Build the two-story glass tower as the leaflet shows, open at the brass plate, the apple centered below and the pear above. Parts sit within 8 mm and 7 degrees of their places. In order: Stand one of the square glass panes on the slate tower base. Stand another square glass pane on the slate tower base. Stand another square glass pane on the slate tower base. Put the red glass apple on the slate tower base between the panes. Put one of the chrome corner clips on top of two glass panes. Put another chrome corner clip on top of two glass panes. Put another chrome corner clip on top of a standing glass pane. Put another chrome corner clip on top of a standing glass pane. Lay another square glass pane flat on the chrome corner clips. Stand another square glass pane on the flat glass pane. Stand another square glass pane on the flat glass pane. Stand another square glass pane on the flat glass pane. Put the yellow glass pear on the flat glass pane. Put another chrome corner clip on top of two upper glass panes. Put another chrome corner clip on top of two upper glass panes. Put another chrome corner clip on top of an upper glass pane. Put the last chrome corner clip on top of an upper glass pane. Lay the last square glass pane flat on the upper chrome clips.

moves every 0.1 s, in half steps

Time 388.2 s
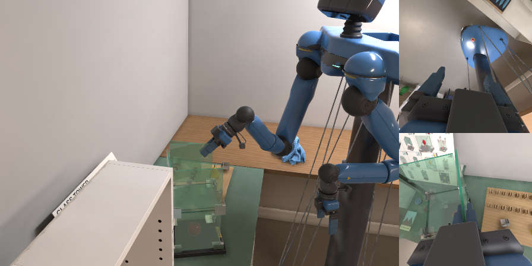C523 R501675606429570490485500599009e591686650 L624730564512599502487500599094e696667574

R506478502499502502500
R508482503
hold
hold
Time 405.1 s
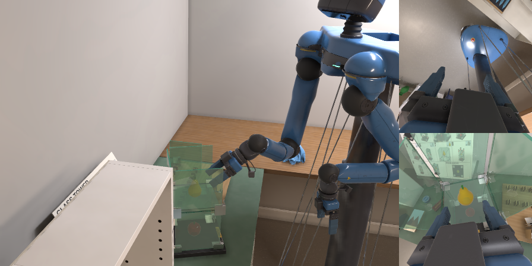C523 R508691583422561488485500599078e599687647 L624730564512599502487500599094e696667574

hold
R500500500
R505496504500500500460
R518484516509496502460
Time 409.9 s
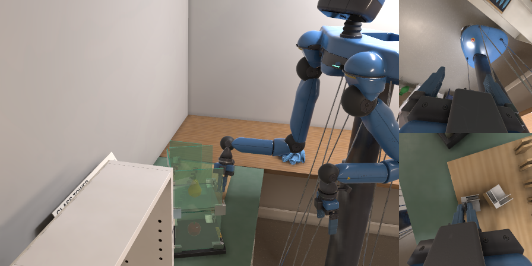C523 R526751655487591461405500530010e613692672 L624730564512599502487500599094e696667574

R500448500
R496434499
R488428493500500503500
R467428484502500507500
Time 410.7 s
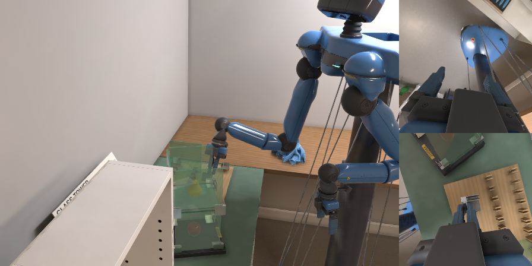C523 R511721649477591466406489532010e601691671 L624730564512599502487500599094e696667574

R429422464505508514500
R433422463503510512500
R432422460503512512500
R434422458501514511500
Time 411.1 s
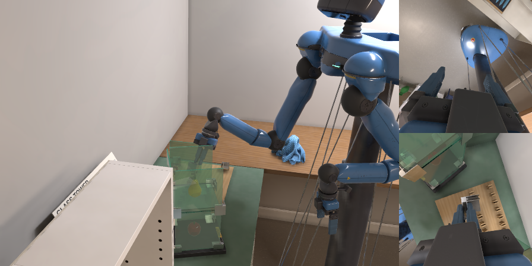C523 R495704641466590471410479539010e586686667 L624730564512599502487500599094e696667574

R434422458501516511500
R435422459500518510500
R438420456500520510500
R439418455498522509500
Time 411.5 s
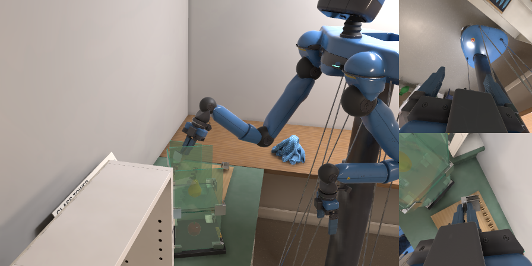C523 R480687632456587477418472551010e572679661 L624730564512599502487500599094e696666574

R443418453497524508500
R445420450497526508500
R447420448495528506500
R452422445495528503500
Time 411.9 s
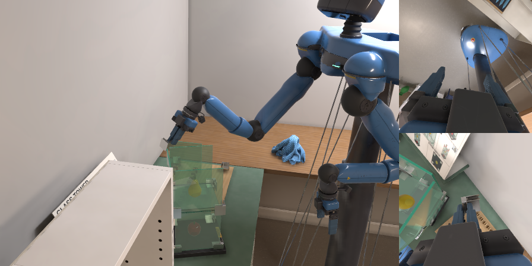C523 R467669621448584484432470567010e559667651 L624730564512599502487500599094e696666574

R458424440493530502500
R466428430490532503500
R474432423489534501500
R485440415488532499500
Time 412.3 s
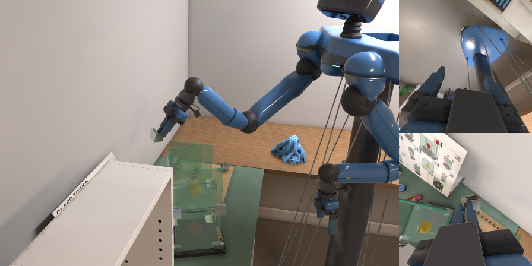C523 R459653606445583492451475583010e550651638 L624730564512599502487500599094e696666574

R497450406488530496500
R512466400487528495500
R526480399488526493500
R538494400487522490500
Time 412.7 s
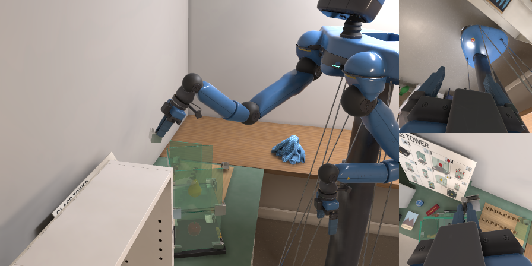C523 R460646584447585497470485594010e549636624 L624730564512599502487500599094e696667574

R546504402487518490500
R554514408489516489500
R559520414490512487500
R556522425491508488500
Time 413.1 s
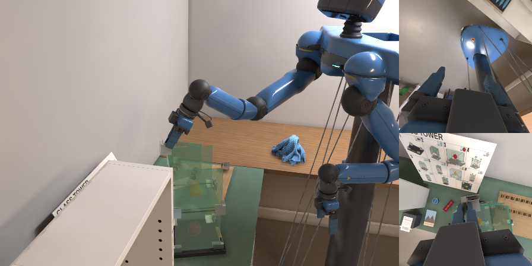C523 R472649563455589496481495598010e553628614 L624730564512599502487500599094e696667574

R548524441493506489500
R531530463495504493500
R515536484497502498500
R505524497
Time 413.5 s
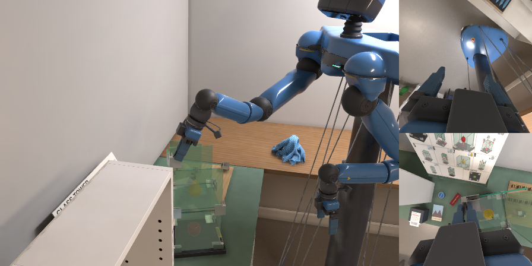C523 R479655553459591494485500599010e557628610 L624730563512599502487500599094e696667574

R500506500498500499500
hold
R502498501
hold
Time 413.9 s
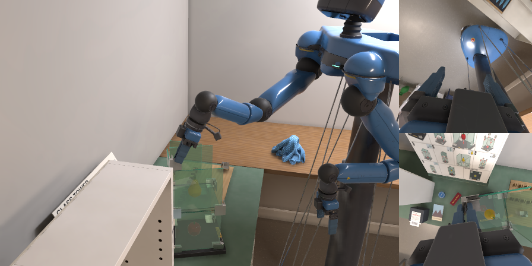C523 R479656553460591493485500599010e557629610 L624730564512599502487500599094e696667574

hold
R500500500502500501500
R499504502
R499506502
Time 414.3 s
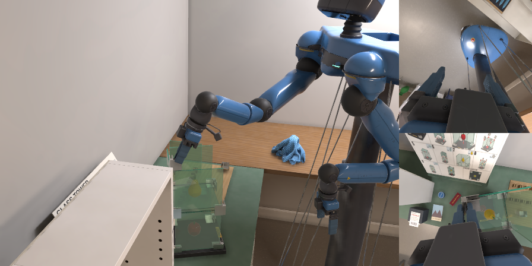C523 R479657553459591494485500599010e557629610 L624730564512599502487500599094e696667574

R499508502
R502506501
R502504501
R501502496
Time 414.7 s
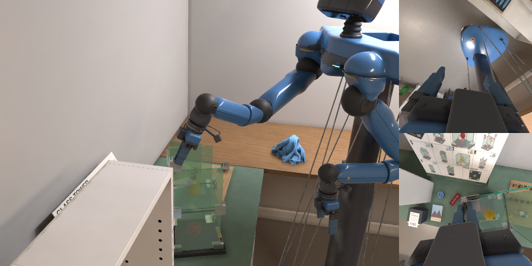C523 R479658554459591494485500599010e557630611 L624730564512599502487500599094e696667574

R498502493
R498504493
R500508497
R502510501
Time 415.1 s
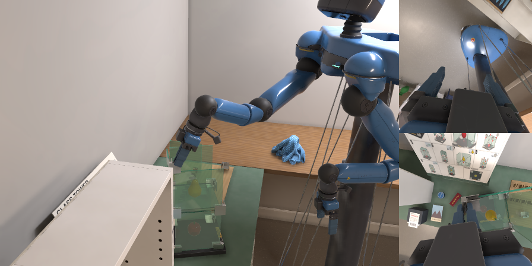C523 R479660552459591494485499599010e557628610 L624730564512599502487500599094e696667574

R503510502
R503510502
R503510502
R503508502
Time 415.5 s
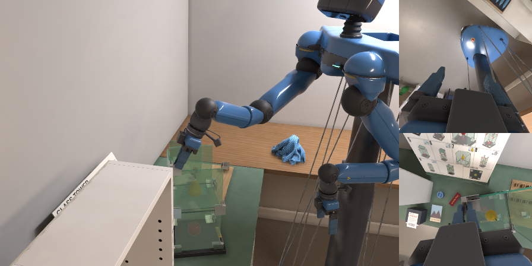C523 R479662553459591494485500599010e557631611 L624730564512599502487500599094e696667574

R502508501
R502506501
hold
hold
R500500500500500500511
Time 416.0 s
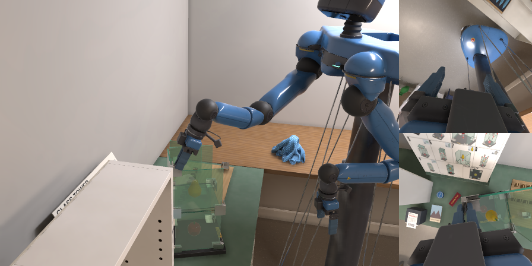C523 R479663553459591494485500599010e558632611 L624730564512599502487500599094e696666574

hold
hold
hold
hold
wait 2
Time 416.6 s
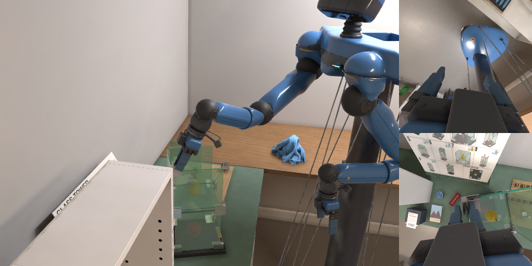C523 R479663553459591494485500599021e558632611 L624730564512599502487500599094e696667574

R512478501
R519458502
R520454503
R518460504
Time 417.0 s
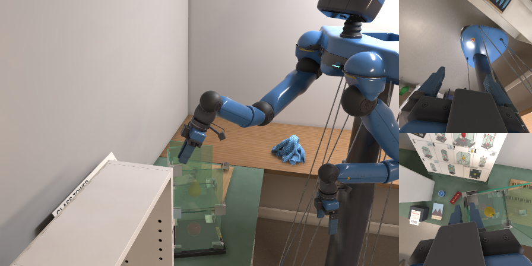C523 R483655553459591494485500599021e559632610 L624730564512599502487500599094e696667574

R510478503
hold
R500500500
hold
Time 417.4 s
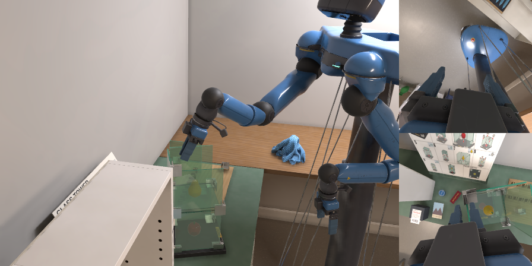C523 R484653554459591494485500599021e559632610 L624730564512599502487500599094e696667574

hold
B494495500
B485487500
B476479500
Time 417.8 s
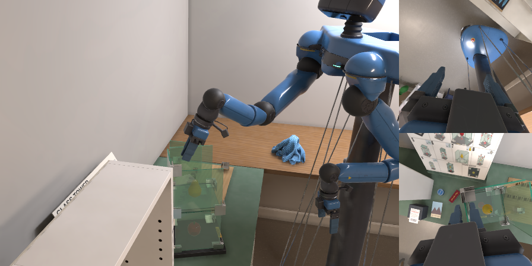C523 R486654556459591494485499599021e561632613 L626731567513599502487499599094e698667577

B471474500
B469473500
B474478500
B483485500
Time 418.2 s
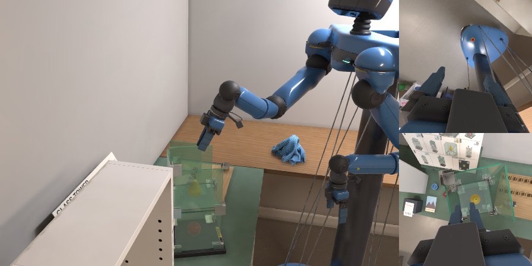C523 R500652572458591493485500599021e573632625 L639730582511599501487500599094e709666590

B493494500
hold
hold
hold
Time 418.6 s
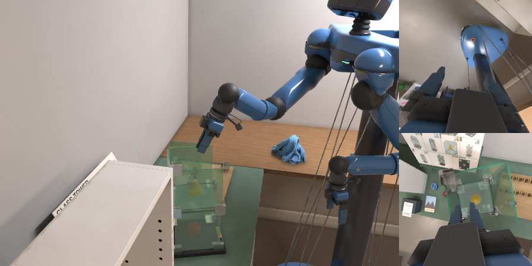C523 R498654569459591494485499599021e574632627 L638730580512599502487499599094e711666592

hold
hold
hold
hold
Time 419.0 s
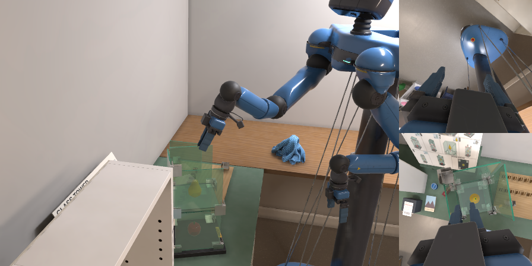C523 R500652572459591494485500599021e574632627 L639730582512599502487500599094e711667592

hold
hold
R484496523503500500500
R472486555506498502500
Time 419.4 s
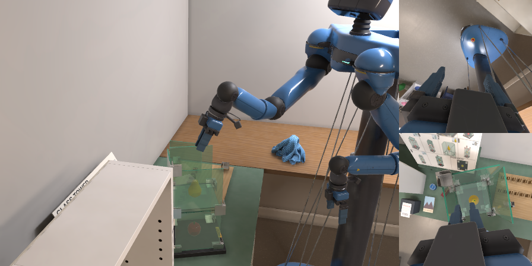C523 R497653574459591495485498599021e573632628 L639730580512599502487500599094e711667592

R464480581506496505500
R462480600506496505500
R470488606504496508500
R481500605500496510500
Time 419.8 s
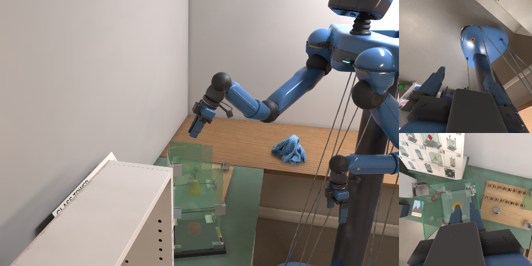C523 R490649596454589497481494598021e569640637 L639730581512599502487500599094e711666592

R499520601494496511500
R518534598487496513500
R531546590485496513500
R536554584483498512500
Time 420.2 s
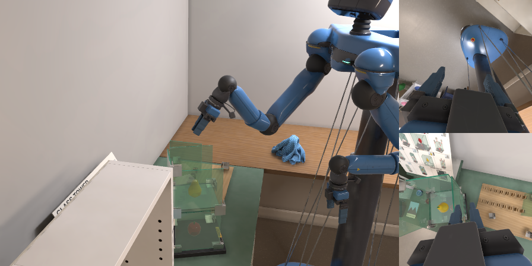C523 R495657617446583487479502598021e575661653 L639730581512599502487500599094e711667592

R535562581484502510500
R533564582487504507500
R531566583488504506500
R527564585490506503500
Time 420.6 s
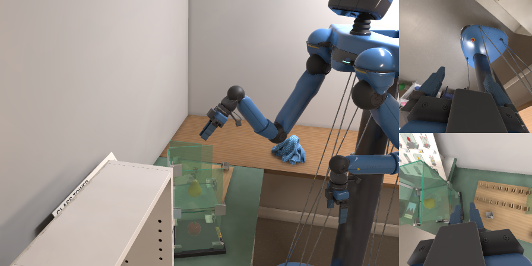C523 R502672636441578480481511598021e589678669 L639730581512599502487500599094e711667592

R525564588494510501500
R524562590497512500500
R522562591498512499500
R521562593500512497500
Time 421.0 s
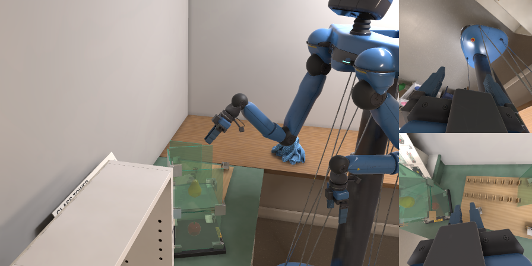C523 R508686656439577483489513599021e604687681 L639730581512599502487500599094e711667592

R522562591501514496500
R524562593502514497500
R524562593504514495500
R527564592503514492500
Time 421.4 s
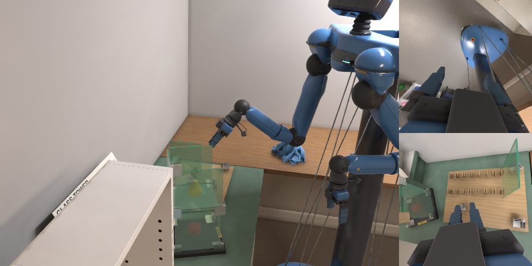C523 R513700677441580490500512599021e617691687 L639730581512599502487500599094e711667592

R531564590505514491500
R535564588506514492500
R539564586507516491500
R543564585506516489500
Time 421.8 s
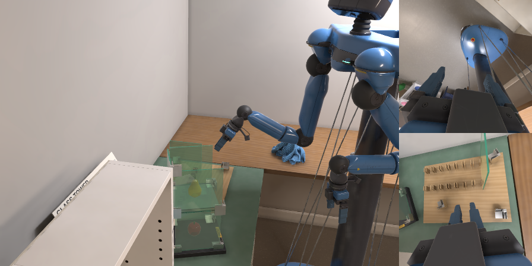C523 R522714696446584500512508599021e627692689 L639730581512599502487500599094e711667592

R547564583506514489500
R553564582505514487500
R556564577505514487500
R559564571505512487500
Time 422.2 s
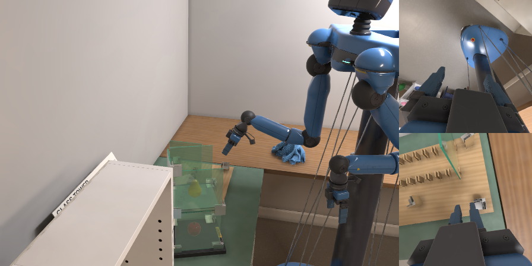C523 R534729714455589507523503597021e635692689 L639730581512599502487500599094e711667592

R554558560504510488500
R544552547503510490500
R521548532
R499542517502502497500
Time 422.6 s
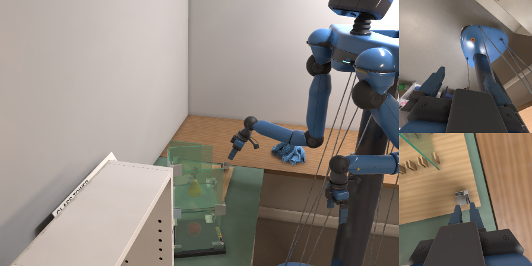C523 R542740723460591511528500596021e639692687 L639730581512599502487500599094e711667592

R492524507
hold
hold
hold
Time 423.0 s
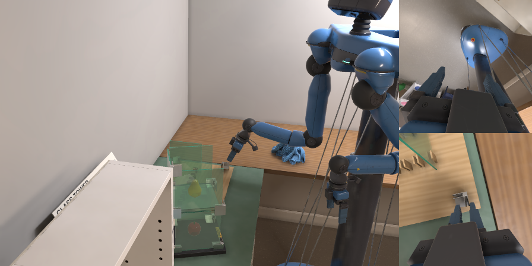C523 R541742723461591512528500596021e638692687 L639730581512599502487500599094e711667592

hold
hold
R502500501
hold
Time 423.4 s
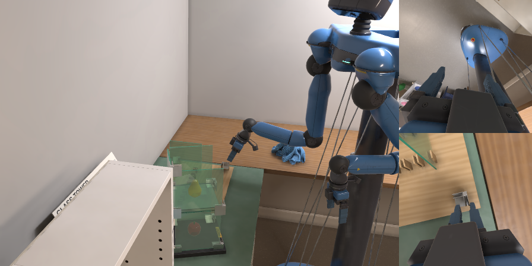C523 R541742723461591512528500596021e638692687 L639730581512599502487500599094e711667592

hold
hold
R493516505500496500500
R487534510499492502500
R483540509
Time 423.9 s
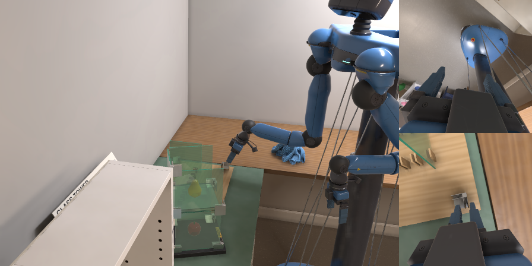C523 R540746724460591510525500597021e637692688 L639730581512599502487500599094e711667592

R483534505
R492520501
hold
hold
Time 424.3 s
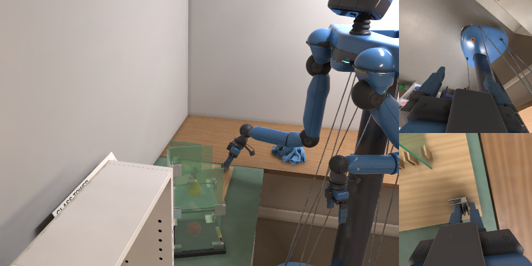C523 R537751725460591510524500597021e634693689 L639730581512599502487500599094e711666592

hold
R500500500500500500478
hold
hold
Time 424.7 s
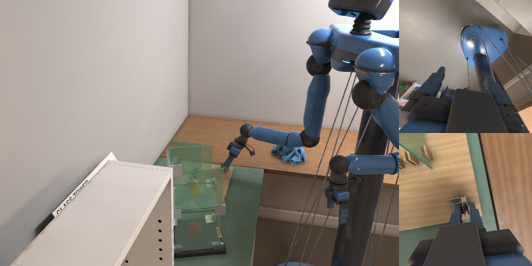C523 R537751725460591510524500597021e634693689 L639730581512599502487500599094e711667592

hold
R500498500
hold
hold
hold
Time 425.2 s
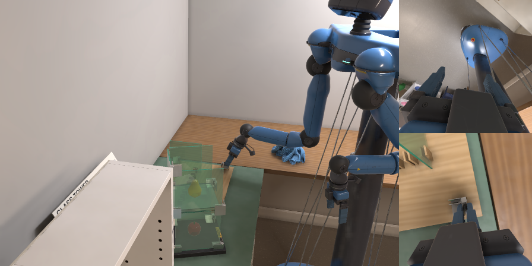C523 R537751725460591510524500597010e634693689 L639730581512599502487500599094e711667592

R500474500
R500446500
R497432495498500499500
R489432489
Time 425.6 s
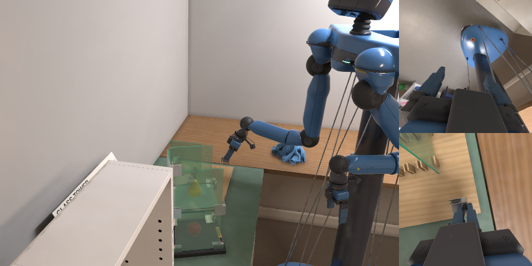C523 R537739724460591509525501597010e634693689 L639730581512599502487500599094e711667592

R471440472497498500500
R455450454493498499500
R443450440490498500500
R437446428492498501500
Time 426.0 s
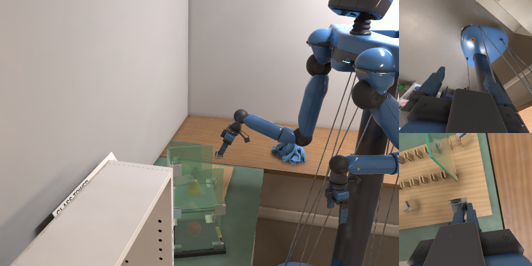C523 R526727714460592504523505597010e626692691 L639730581512599502487500599094e711667592

R439444422492498501500
R445442421492498501500
R449440419492498501500
R452440419493500499500
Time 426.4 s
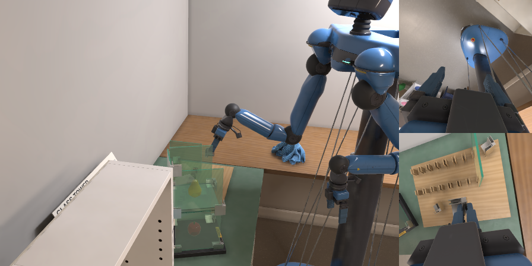C523 R513715696460592499522511597010e613690691 L639730581512599502487500599094e711667592

R453440417493500499500
R456440417
R459438417496500499500
R461436416
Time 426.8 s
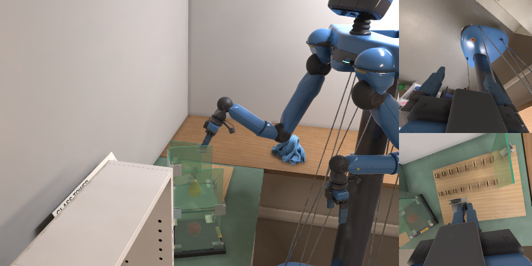C523 R503701678460592496523514596010e599686687 L639730581512599502487500599094e711667592

R463434418497500500500
R466432417498502503500
R467432418
R467430418498502503500
